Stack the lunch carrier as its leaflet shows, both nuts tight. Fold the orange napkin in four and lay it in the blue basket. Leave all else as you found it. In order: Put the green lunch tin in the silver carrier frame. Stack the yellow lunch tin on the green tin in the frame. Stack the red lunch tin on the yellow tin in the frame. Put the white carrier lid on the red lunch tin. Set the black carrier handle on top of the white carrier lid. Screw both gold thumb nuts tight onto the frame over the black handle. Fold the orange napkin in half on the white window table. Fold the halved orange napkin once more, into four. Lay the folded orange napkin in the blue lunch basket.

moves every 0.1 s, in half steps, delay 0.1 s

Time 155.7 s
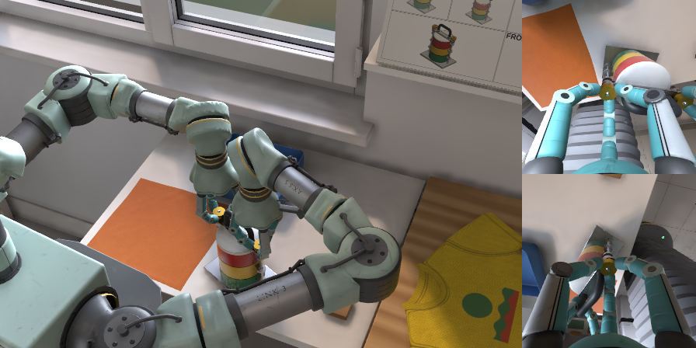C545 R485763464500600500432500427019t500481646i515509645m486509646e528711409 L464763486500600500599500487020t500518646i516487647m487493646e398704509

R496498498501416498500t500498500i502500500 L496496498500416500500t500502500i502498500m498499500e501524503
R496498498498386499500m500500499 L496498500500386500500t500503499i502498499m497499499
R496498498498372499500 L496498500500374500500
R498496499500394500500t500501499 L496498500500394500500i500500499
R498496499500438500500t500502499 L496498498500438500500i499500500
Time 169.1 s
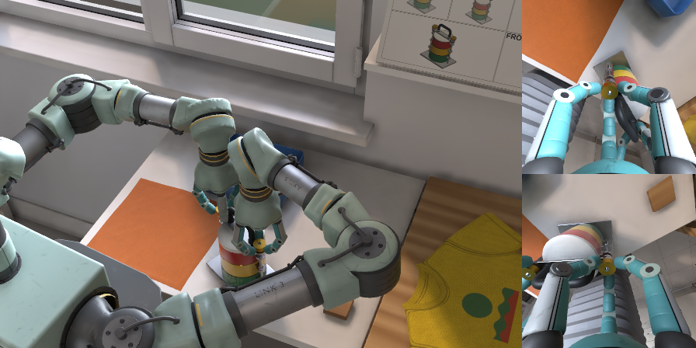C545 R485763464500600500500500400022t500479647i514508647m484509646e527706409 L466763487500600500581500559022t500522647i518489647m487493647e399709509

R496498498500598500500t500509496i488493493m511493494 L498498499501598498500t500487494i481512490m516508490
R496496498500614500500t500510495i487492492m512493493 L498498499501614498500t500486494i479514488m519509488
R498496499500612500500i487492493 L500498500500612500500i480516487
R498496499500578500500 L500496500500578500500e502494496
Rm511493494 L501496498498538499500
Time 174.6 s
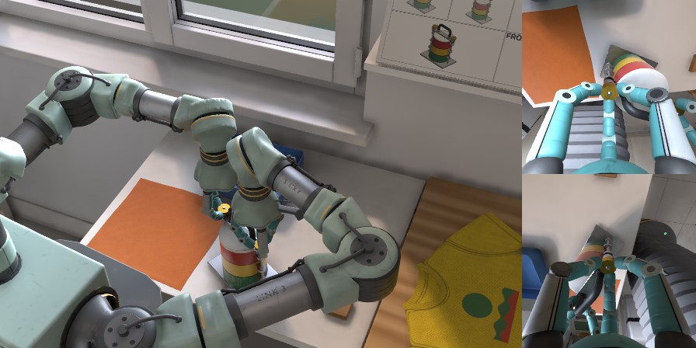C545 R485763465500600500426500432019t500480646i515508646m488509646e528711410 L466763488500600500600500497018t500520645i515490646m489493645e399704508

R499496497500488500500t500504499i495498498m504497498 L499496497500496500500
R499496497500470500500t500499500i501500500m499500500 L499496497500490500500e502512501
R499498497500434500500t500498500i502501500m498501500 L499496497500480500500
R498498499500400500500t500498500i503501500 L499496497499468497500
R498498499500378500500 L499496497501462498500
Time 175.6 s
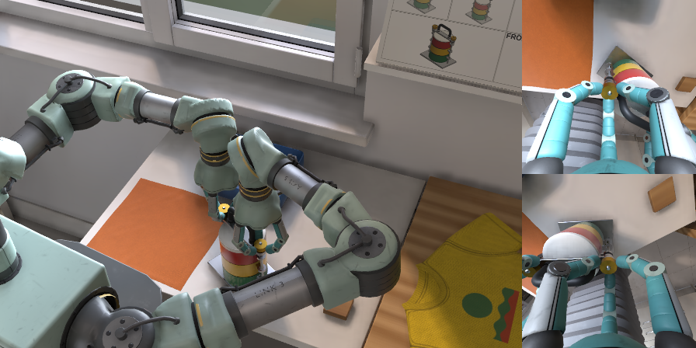C545 R485763465500600500510500401026t500478647i519510646m485511646e527706409 L466764488500600500597500525018t500520645i516491646m490493645e399707508

Rt500502499
Rt500505500i496498500m503496500
R496498498t500505500
R496498498500504500500t500505500i496498500
R496498498500520500500t500503498i496498498m503498498
R496498498500544500500t500509496i489494494m510494494 Lm513512491
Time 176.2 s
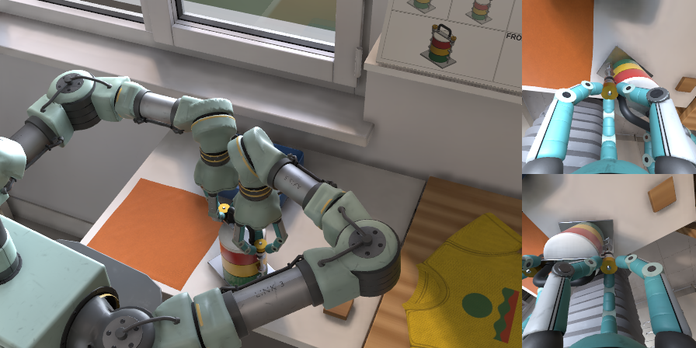C545 R485763465500600500506500400021t500480647i517509647m486509647e527706409 L466764488500600500597500525018t500520646i516491646m489493645e399707508

R496498498500574500500t500514493i482490490m516490490
R498498499501598498500t500511495i485493493m512491493
R498498499500614500500t500512494i484494492
R499496497500612500500t500513494i482494491m512489492 Lt500490496i489509494m507508495
R499496497500578500500t500515493i480493490m514488491
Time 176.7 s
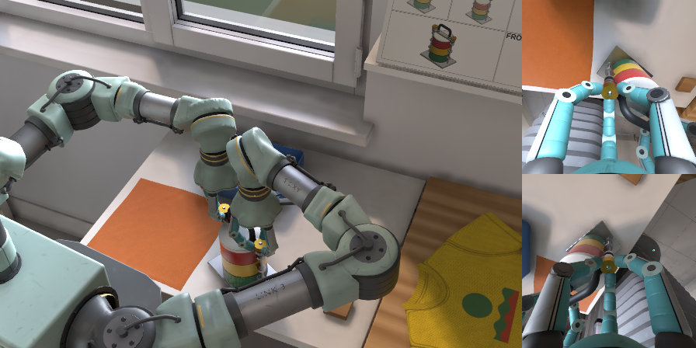C545 R485763465500600500438500421019t500481646i518507646m488509646e528710409 L466763488500600500597500525019t500521646i516491646m489494645e399707508

R500496496498540499500i479493489m514487490
R498496495498512499500 Lm507508495
Ri478494489
Lt500487495i487509493m509509494
R498496495500498500500t500512495i484494492m511490493 L497496496t500492497i492506496m505506497
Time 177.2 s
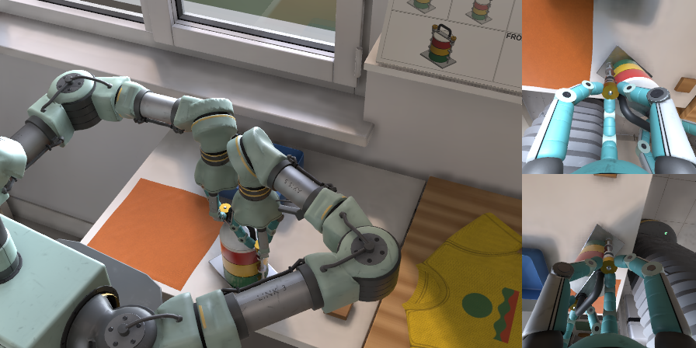C545 R485763465500600500426500433019t500481646i517507646m488509646e528711410 L466763488500600500597500525019t500522646i516492646m489495645e399707508

R498498495500488500500t500504499i494498498m504497498 L501496498500494500500t500497499i497502499m502502499
R498498495500474500500t500499500i501500500m500501500 L506496501500488500500t500501500i501500500m499499500
R500498496500440500500t500498500i502501500m498501500 L506496501500472500500t500502500i502499500m498499500
R500498496498408499500t500498500i503501500m498502500 L504498500500458500500
R499498497498386499500t500499499 L500498500500448500500t500501500
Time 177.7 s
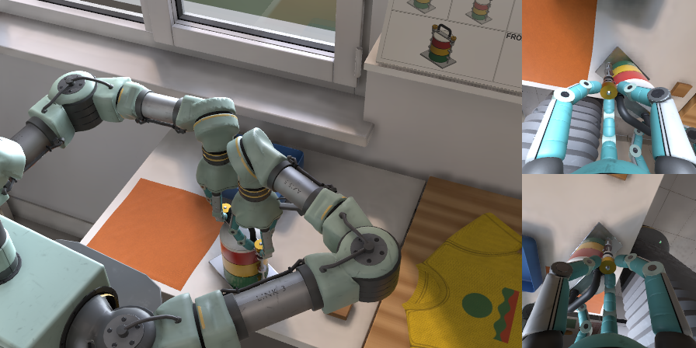C545 R485763464500600500451500413024t500478647i519508646m486510646e528709409 L467763488500600500592500540025t500524646i520489647m487493646e400707508

R498498499500388500500i501501500m499501500 L498498499500450500500t500498500
R496498500500422500500 L496498500500464500500i497501499
R496496498500462500500 Li497501498
Ri500501500m497501500 L498498499t500499500i497501498
Rt500501500 Li497501498m499502499
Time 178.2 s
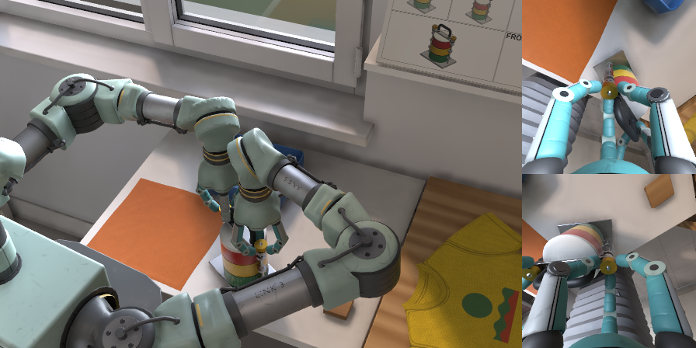C545 R485763464500600500503500400027t500477646i520509646m485511646e527706409 L467763488500600499579501561024t500522646i519490646m487492646e400708508

Lm499503499
Rt500504500i496500500m502497500 Li499499500m502503501
R498498499t500504500i495499500 L500498500501502498500t500501500i500499500m502502501
R499498497500504500500t500505500i495499500 L500498500501506498500m502502501
R499498497500522500500t500499500i499500500m503497500 L499498502501522498500t500497499i496502498m502502498
R498498499500544500500m503498501 L499498502500542500500t500491497i488506495m509507494
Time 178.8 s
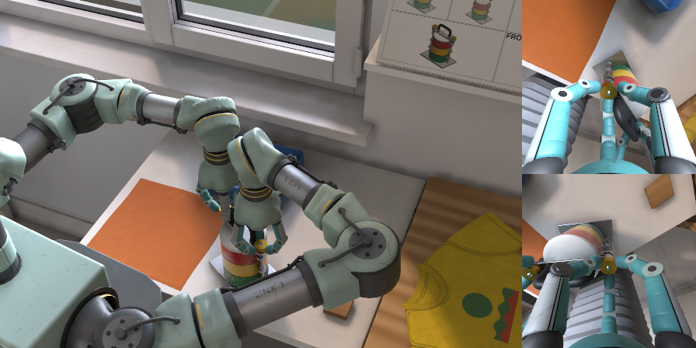C545 R485763464500600500502500400023t500479647i517509647m485509646e527706409 L467763488500600500580500559024t500522646i520489646m489492647e400708508

R498498499500576500500m501499500 L499498502500574500500t500485494i482511491m515510489
R498498499500600500500t500509497i492496497m505497497 L500498500500600500500t500487494i482511490m517510489
R498498499500614500500t500514495i486492493m511493493 L500496500501616498500t500489495i483513490m518509489e502486496
R498498499501612498500t500516494i485491492m514491492 L498496499501614498500t500490495m518507489
R498498499500578500500m513489492 L499496497501580498500i485515490m519507489
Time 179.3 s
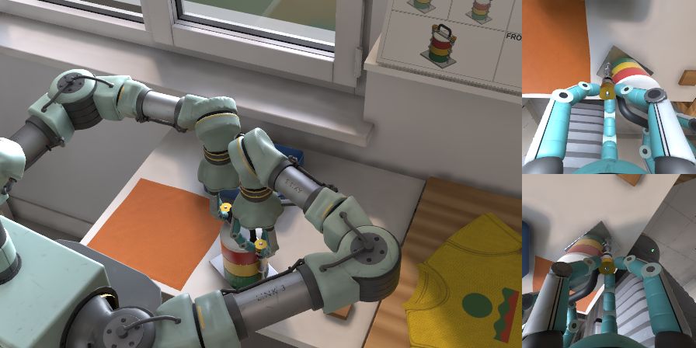C545 R485763464500600500438500421019t500480647i515507646m488510646e528711409 L468763488500600500600500496018t500517645i516487646m488495645e400705507

R497496496500538500500t500515493i484493491m512486490 L497496496m519506489
Rt500516492i482492490m513484489
hold
hold
R498496499500488500500t500512495i487494493m511490493 L499496497500488500500t500492496i488510493m514505492
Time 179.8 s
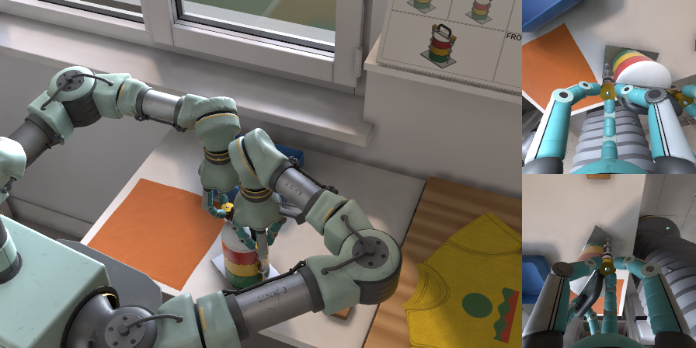C545 R485764464500600500420500439018t500480647i514507646m488510646e528712409 L468763489500600500596500471018t500518645i517488645m488495645e400704507

R499496502500470500500t500504498i496498498m504496498 L502496501500470500500t500497499i496504498m505501498
R499496502500434500500t500499500i501500500m499500500 L502496501500434500500t500501500i500499500m499500500
R499496502500400500500t500498500i502500500m499501500 L500496500500398500500t500502500i501499500m498500500
R497498501501378498500t500497500i503500500m499502500 L497498501500376500500
R497498501501378498500m500502499 L497498501499376502500e504532502
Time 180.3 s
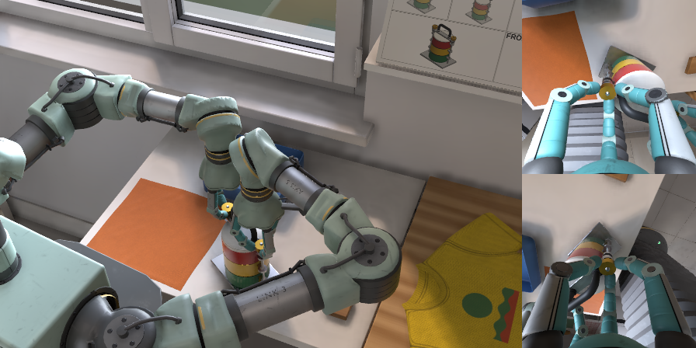C545 R486763464500600500447500415023t500478647i516510646m486511646e528710409 L468763489500600500600500506023t500519645i519487646m487493646e400705507

R496498498500414500500t500499500 L497498501500416500500
R498496499500458500500t500501500 L496498498500458500500i498501500
hold
Lm500503499
R496498498500500500500 Lm500504499
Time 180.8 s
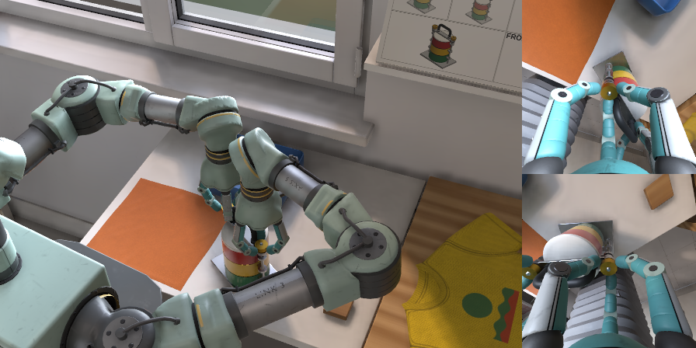C545 R486763464500600500502500400025t500478647i518509646m486513646e527706408 L468763489500600500580500560023t500521646i518488646m486491646e400709508

Lt500498499
Lm499505499
hold
R496500498
hold
Lt500497499m500505499
Li499500500
Rt500500499 Lm500506500
hold
Rt500505500i496499500m501495501 Lt500502501i498503501m497500501
R496498498500502500500t500504500 L497498501500502500500t500503501m497499500
R496496498500512500500t500504500i500501500 L497498501500512500500t500502501i501501500m499500500
R496498498500530500500t500502499i496498498m503497498 L498498499500530500500t500495498i494505496m507504497
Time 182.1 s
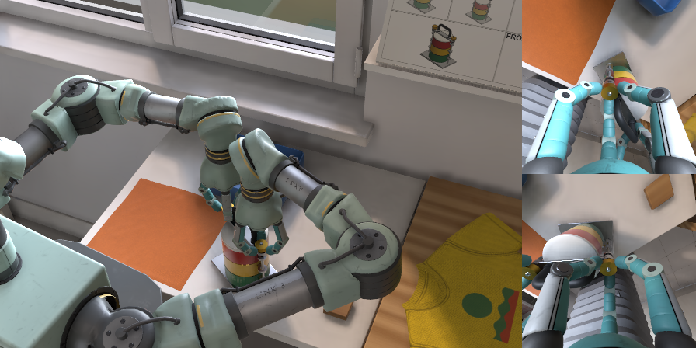C545 R486764464500600500501500400022t500480647i517509647m485510647e527707408 L468763489500600500581500559024t500523646i517489647m485491646e400709508

R498498499500558500500t500508496i489494494m510494494 L499498497500558500500t500489496i488508493m514508494
R498498499500588500500t500511495i486492493m512492492 L498498499501588498500t500485493i482511489m519511489
R498496499500608500500m511492493 L498496499501608498500t500492497i488508494m513506494
R498496499500618500500t500512495i485494493m510489493 L498496499499616497500t500492496i488511492m514506492
R498496499500598500500t500514494i482495492m510485492 L499496497500596500500t500493497i491510494m513504493
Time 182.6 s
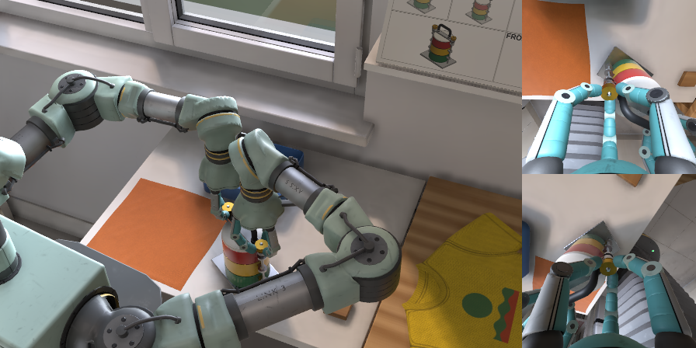C545 R486764464500600500438500422020t500481646i516504645m490514645e528710409 L468763489500600500600500495019t500520645i514488646m487494646e400705507

R496496498500558500500t500515493i481498491m511482490 L499496497500558500500t500492497i491512494m514505493
R496496500i481501492m510480490 Lt500491496i489514492m516505492
Ri480502492m510479490 Lt500490496i487516491m517506491
Lt500489495i486516490m519507490
Ri480503492m510478490 Li486517490
